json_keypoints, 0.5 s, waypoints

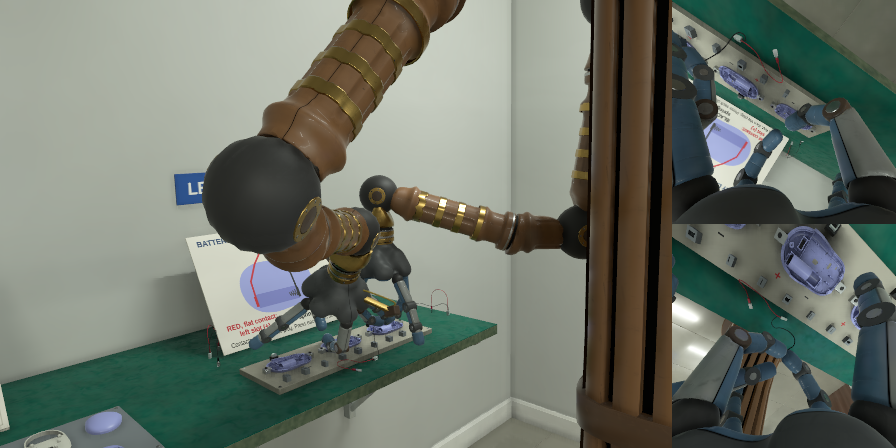R 444 40 933, 0 0 -100, -20 -98 0, 0, tips 0 -9 163, 122 0 174, 0 9 163, -121 0 175. L 470 186 942, 55 -17 -82, -78 24 -57, 12, tips 0 16 163, 146 0 157, 0 -16 163, -146 0 158. Base. Camera -320 846 1302, 74 -66 -13, -67 -74 -4
{"right": {"points": [444.0, 40.0, 1053.4, 445.8, 49.8, 933.4, 441.8, 30.2, 933.4], "thumb": [0.0, -8.7, 163.1], "index": [122.1, 0.0, 174.4], "middle": [0.2, 9.2, 163.0], "ring": [-120.7, 0.0, 174.6]}, "left": {"points": [404.6, 206.7, 1039.9, 457.6, 190.1, 932.2, 483.1, 182.5, 950.9], "thumb": [0.0, 15.9, 163.1], "index": [146.2, 0.2, 157.3], "middle": [0.2, -16.2, 162.7], "ring": [-146.0, 0.0, 157.6]}, "base": [0.0, 0.0, 0.000]}

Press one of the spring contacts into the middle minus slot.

{"right": {"points": [443.9, 39.6, 1052.9, 445.5, 49.4, 932.9, 441.5, 29.8, 932.9], "thumb": [0.0, -5.1, 160.7], "index": [122.6, 0.0, 174.2], "middle": [0.2, 4.2, 160.0], "ring": [-121.7, 0.0, 174.6]}, "left": {"points": [408.6, 200.4, 1024.7, 461.6, 183.8, 917.1, 487.0, 176.1, 935.7], "thumb": [0.0, 15.8, 163.1], "index": [146.4, 0.2, 156.9], "middle": [0.2, -16.1, 162.8], "ring": [-146.1, 0.0, 157.8]}, "base": [-0.2, 0.2, 0.000]}
